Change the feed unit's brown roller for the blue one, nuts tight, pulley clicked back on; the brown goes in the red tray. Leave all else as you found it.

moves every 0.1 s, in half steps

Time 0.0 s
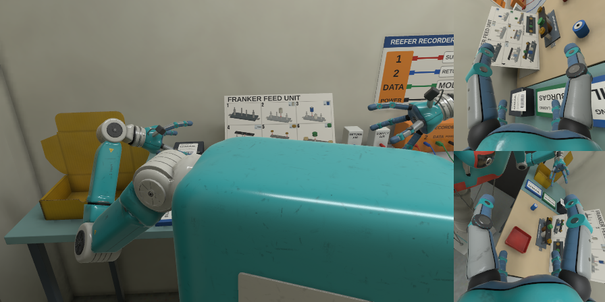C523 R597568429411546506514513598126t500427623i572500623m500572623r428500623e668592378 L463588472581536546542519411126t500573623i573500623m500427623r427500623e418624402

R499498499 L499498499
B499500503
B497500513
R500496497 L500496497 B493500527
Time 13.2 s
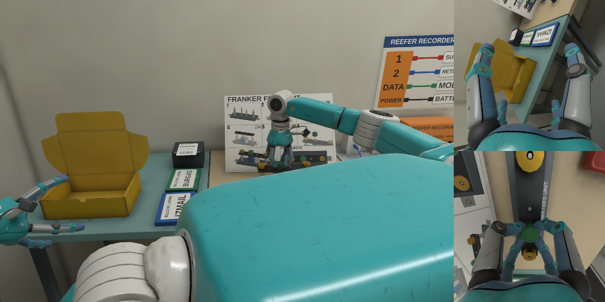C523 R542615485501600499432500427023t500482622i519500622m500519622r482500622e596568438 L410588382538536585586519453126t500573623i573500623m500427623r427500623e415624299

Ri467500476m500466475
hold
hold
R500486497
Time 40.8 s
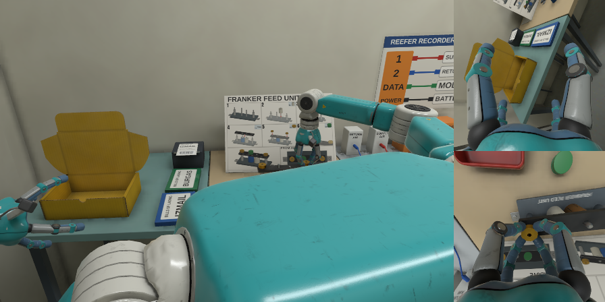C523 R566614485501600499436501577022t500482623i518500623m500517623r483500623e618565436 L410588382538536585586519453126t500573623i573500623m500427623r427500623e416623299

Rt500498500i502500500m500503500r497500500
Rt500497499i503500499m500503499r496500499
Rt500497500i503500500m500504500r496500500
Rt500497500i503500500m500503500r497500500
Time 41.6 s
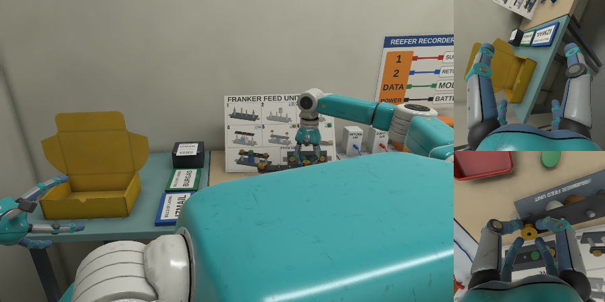C523 R566614485501600499462501592033t500477623i523500623m500523622r477500622e618564436 L410588382538536585586519453126t500573623i573500623m500427623r427500623e416623299

R499498499501604501500
R501498499500604500500
R501496499500604500500t500499500
R501496499500606500500
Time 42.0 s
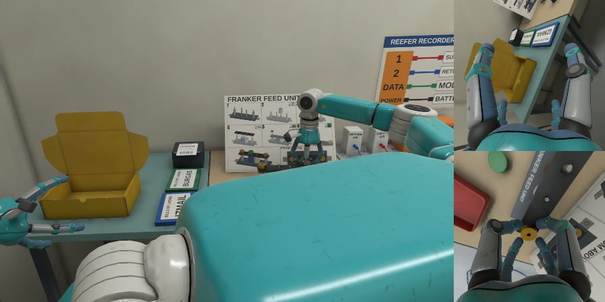C523 R566614485501600499538500593034t500476623i524500623m500524623r476500623e618565436 L410588382538536585586519453126t500573623i573500623m500427623r427500623e416623299

R501498499501606501500
R500498500501604501500
R500498500500604500500
R500498497500606500500e500510500
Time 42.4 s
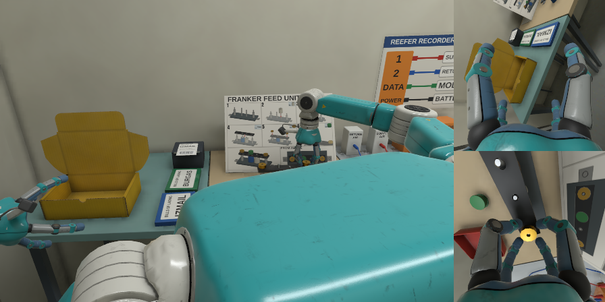C523 R566614485500600499592500538035t500476623i524500623m500524623r476500623e618565436 L410588382538536585586519453126t500573623i573500623m500427623r427500623e416623299

R500496497500606500500
R501498499500606500500
R500496500500604500500
R500498497500604500500
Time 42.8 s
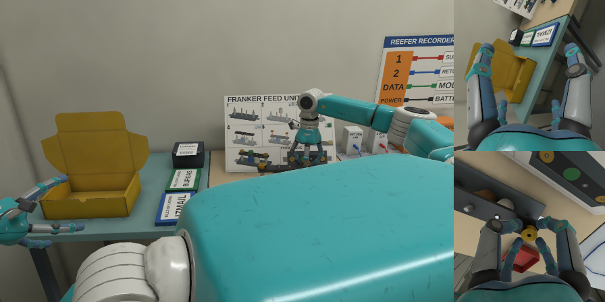C523 R566614485500600499592499462035t500476623i524500623m500524623r476500623e618566436 L410588382538536585586519453126t500573623i573500623m500427623r427500623e415624299

R500498497501606499500
R501498499501606499500
R501498499501604501500
R501496499501604501500
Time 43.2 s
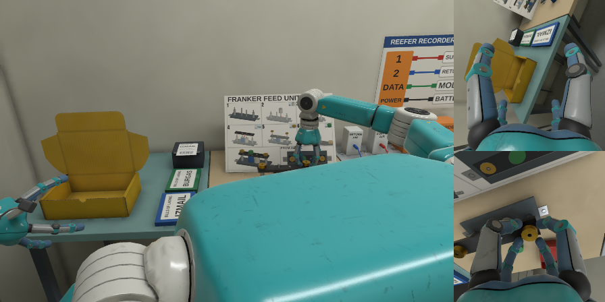C523 R566614485500600499538499407035t500476623i524500623m500524623r476500623e618567436 L410588382538536585586519453126t500573623i573500623m500427623r427500623e415624299

R500496500500604500500
R499496499500606500500
R499498499500606500500
R501498499500604500500
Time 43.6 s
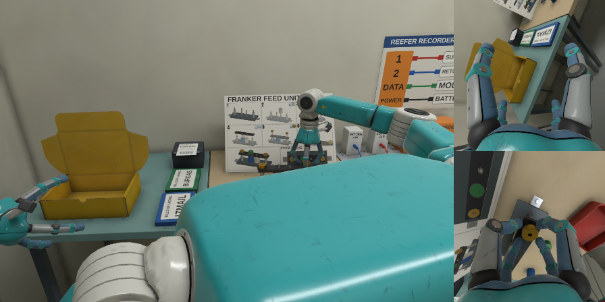C523 R566614485500600499461499408035t500476623i524500623m500524623r476500623e618567436 L410588382538536585586519453126t500573623i573500623m500427623r427500623e415624299

R501498499500604500500
R501496499501606499500t500507500i493500500m500495500r505500500
R500496497501606499500t500510500i491500500
R500498497500584500500t500504500i496500500m500495500r505500500
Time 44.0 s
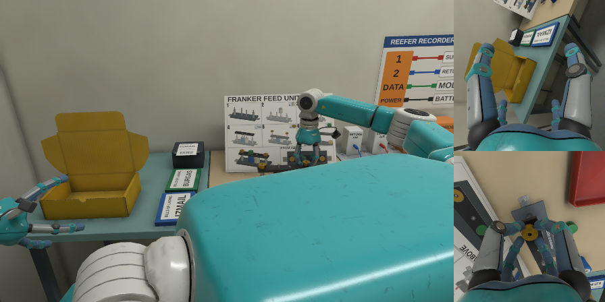C523 R566614485501600499408501461025t500482623i519500623m500521623r479500623e618567436 L410588382538536585586519453126t500573623i573500623m500427623r427500623e415624299

R501498499500540500500t500504500i498500500m500495500r506500500
R499498499500488500500t500499500i501500500m500495500r505500500
R499498499500438500500t500506498i492500497m500493497r507500497
R499498499500408500500t500510495i485500493m500487493r513500493
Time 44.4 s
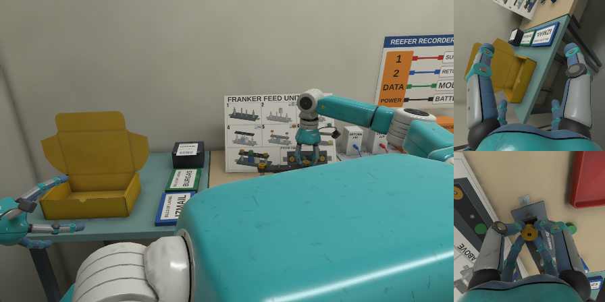C523 R566614485501600499418500443022t500482623i518500623m500517623r483500623e618567436 L410588382538536585586519453126t500573623i573500623m500427623r427500623e415624299

R501498499500398500500t500512494i483500492m500487492r513500492
R501496499500396500500m500488494
R500494500500396500500t500510495r512500494
R500494500500396500500
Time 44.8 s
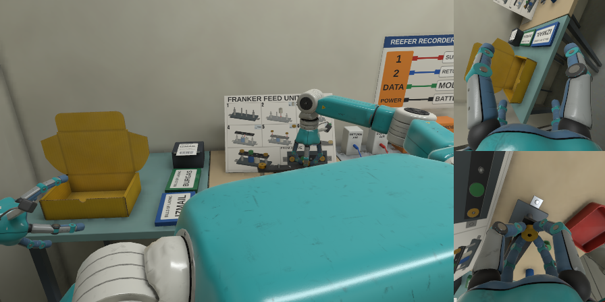C523 R566615485501600499481500402020t500483622i517500623m500517622r484500622e618567436 L410588382538536585586519453126t500573623i573500623m500427623r427500623e415624299

R500494500500396500500
R500494500500394500500i486499493r512499494
R500496500499394501500t500510495i485499492m501487493
R500494500499396501500t500512494i483499491m501484492r515499492
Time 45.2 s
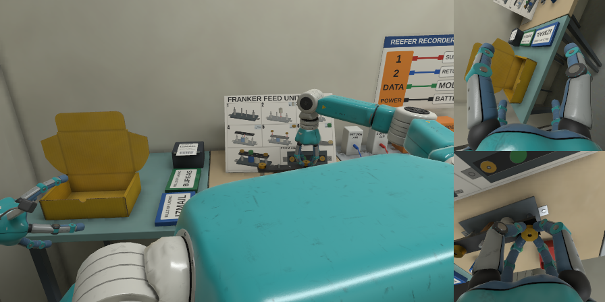C523 R566615485501600499556499417020t500484622i517500622m500517622r484500622e618566436 L410588382538536585586519453126t500573623i573500623m500427623r427500623e415624299

R500494500500396500500t500513494i481499490m501482491r517499491
R500494500500396500500t500514493i480499489m501482490r518499490
R500494500500396500500i480499489m501482490r518499490
R500494500500396500500i480499489m501482490r518499490
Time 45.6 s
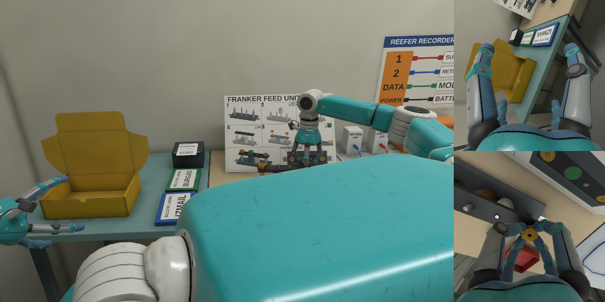C523 R566615485501600499598499480020t500484622i517500622m500517622r484500622e618566436 L410588382538536585586519453126t500573623i573500623m500427623r427500623e415624299

R500494500500396500500
R500494500500396500500i481499490m501482490r518499490
R500494500500396500500i481499490m501482490r518499490
R500494500500394500500i481499490m501482490r518499490
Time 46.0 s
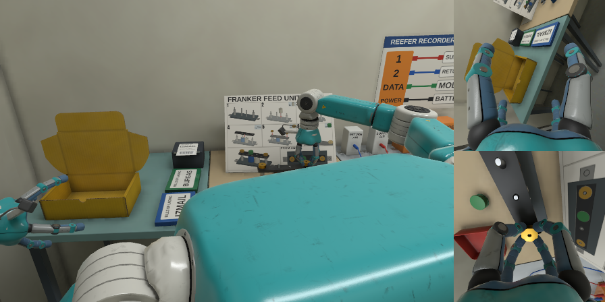C523 R566615485501600499583500555020t500484622i517500622m500517622r484500622e618565436 L410588382538536585586519453126t500573623i573500623m500427623r427500623e415624299

R500494500500394500500i481499490m501482490r518499490
R500494500500396500500i481499490m501482490r518499490
R500494500500396500500i481499489m501482490r518499490
R500494500500396500500i481498489m501482490r518498490
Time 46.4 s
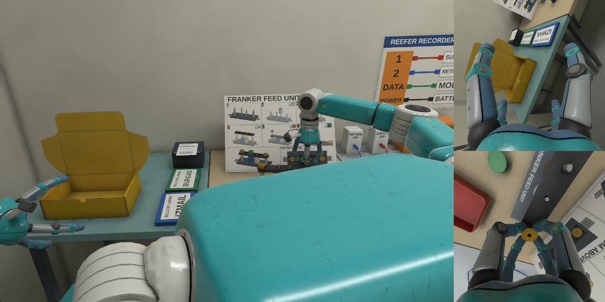C523 R566614485501600500520500598019t500484623i517500622m500517622r484500622e618565436 L410588382538536585586519453126t500573623i573500623m500427623r427500623e415624299

R500496500500396500500i481498489m501482490r517498490
R500496500500396500500i481498489m501482490r517498490
R500496500499396499500i480498490m501482491r517498491
R500496500499416499500i480498489m501482490r517498491
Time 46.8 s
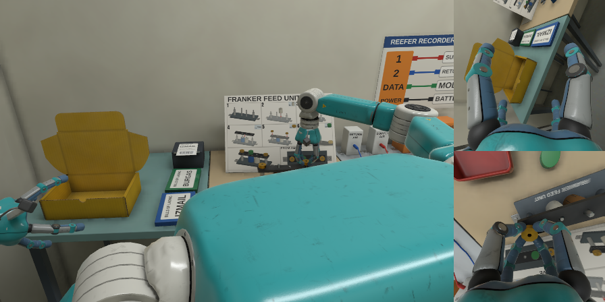C523 R566614485501600499447501585019t500484623i517500622m500517622r484500622e618564436 L410588382538536585586519453126t500573623i573500623m500427623r427500623e415624299

R500494500500456500500i480498489m501482490r517498491
R500492500i480498489m501483490r517498491
Rt500510495i486498493m501488494r511498495
R500496500500500500500t500511494i484498492m501487493r513498494
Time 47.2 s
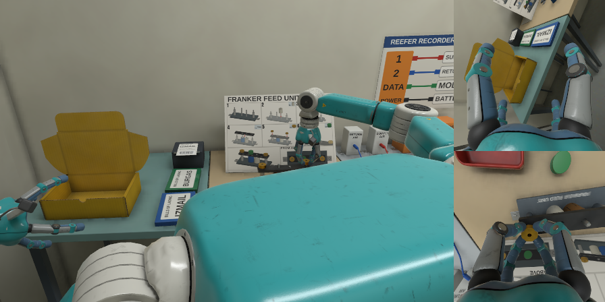C523 R566613485501600499437501578020t500484623i517500622m500517622r484500622e618564436 L410588382538536585586519453126t500573623i573500623m500427623r427500623e415624299

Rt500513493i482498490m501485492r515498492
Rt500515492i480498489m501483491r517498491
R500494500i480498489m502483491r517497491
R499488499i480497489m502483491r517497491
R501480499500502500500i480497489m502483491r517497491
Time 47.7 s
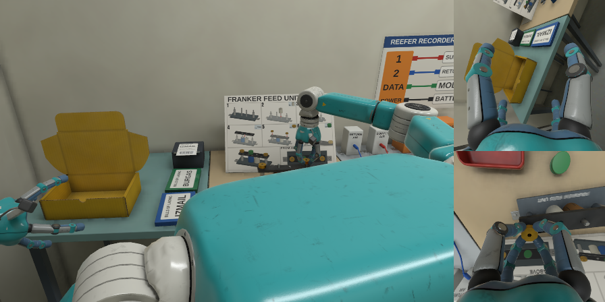C523 R566612485501600499437501578019t500484622i517500622m500517622r484500622e618564436 L410588382538536585586519453126t500573623i573500623m500427623r427500623e415624299

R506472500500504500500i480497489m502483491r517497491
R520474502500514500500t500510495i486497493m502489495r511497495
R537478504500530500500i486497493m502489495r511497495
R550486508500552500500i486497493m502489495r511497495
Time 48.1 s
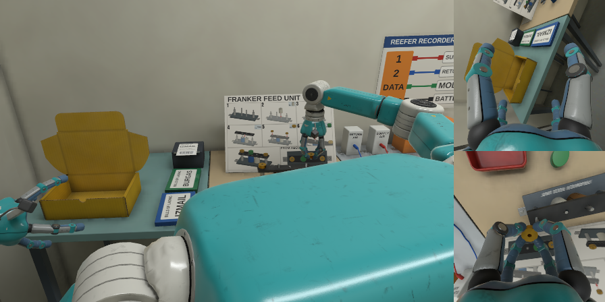C523 R571608486501600499451501587020t500484623i517500622m500517622r483500622e620561435 L410588382538536585586519453126t500573623i573500623m500427623r427500623e415624299

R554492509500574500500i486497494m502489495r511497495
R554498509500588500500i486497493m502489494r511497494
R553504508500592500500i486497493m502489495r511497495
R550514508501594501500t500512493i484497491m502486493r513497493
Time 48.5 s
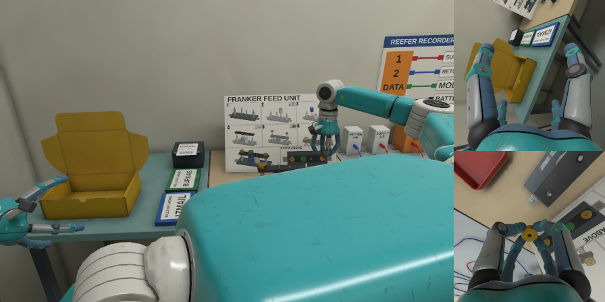C523 R583608489500600499514501599020t500484622i517500623m500517622r483500622e627561433 L410588382538536585586519453126t500573623i573500623m500427623r427500623e415624299

R543526507503596500500t500513493i482497490m502484492r515497492
R533536506501594499500t500514492i480497489m502482491r517497491
R526544505500592500500i480497489m502482491r517497491
R517548502500582500500i480497489m502482491r517497491
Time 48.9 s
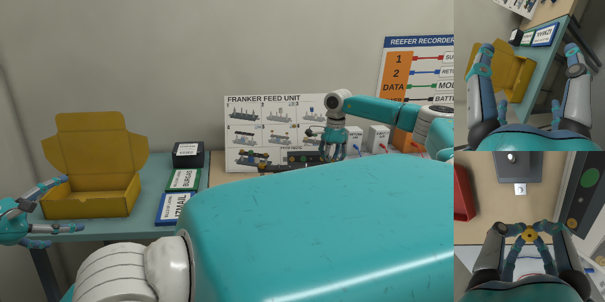C523 R589617490501600499575500567019t500484622i516500622m500517622r484500622e632565432 L410588382538536585586519453126t500573623i573500623m500427623r427500623e415624299

R511550500500564500500i481497489m502482491r517497491
R506550500501544501500i481497489m502482491r517497491
R503548500501522501500t500511495i486497493m502489495r511497495
R501540499500508500500i486497493m502489495r511497495
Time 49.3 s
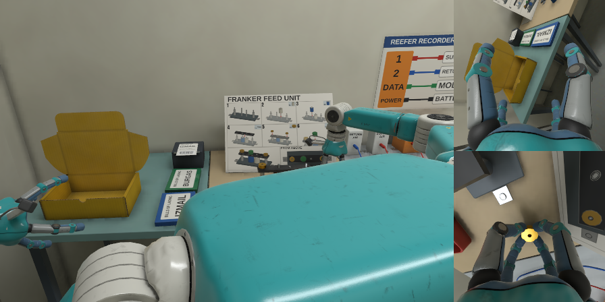C523 R590629490500600499590500544020t500484622i516500622m500517622r483500622e632570431 L410588382538536585586519453126t500573623i573500623m500427623r427500623e415624299

R501526499i486497493m502489495r511497495
R500512500t500511494i486497493m502489495r511497495
R500504500i486497493m502489495r511497495
Ri485497493m502488494r512497494
Rt500513493i483497491m502485493r514497493
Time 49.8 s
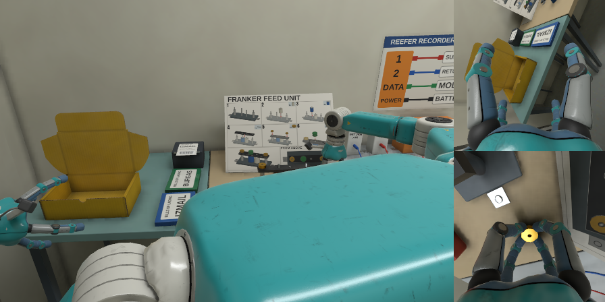C523 R590631490500600499590500543019t500484622i516500622m500517622r483500622e632572431 L410588382538536585586519453126t500573623i573500623m500427623r427500623e415624299

R501500499t500514492i481497490m502483491r516497491
Rt500508496i489498495m501490496r509498496
R501498499t500501500i499500500m500499500r501500500
R501496499t500498500i501500500m500501500r498500500
Rt500497500i502500500m500503500r497500500
Rt500497500i503500500m500504500r496500500
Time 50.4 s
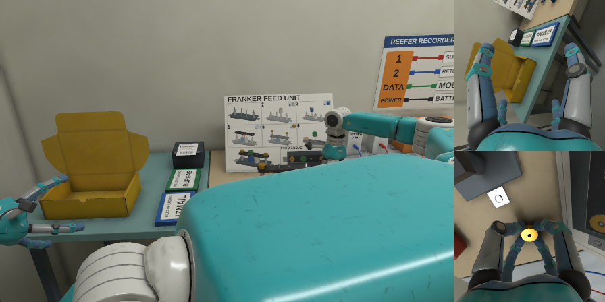C523 R591631490500600499590500543025t500481623i519500623m500519623r481500622e632572431 L410588382538536585586519453126t500573623i573500623m500427623r427500623e415624299

Rt500494500i506500500m500506500r494500500
Ri506500500
Rt500496500
hold
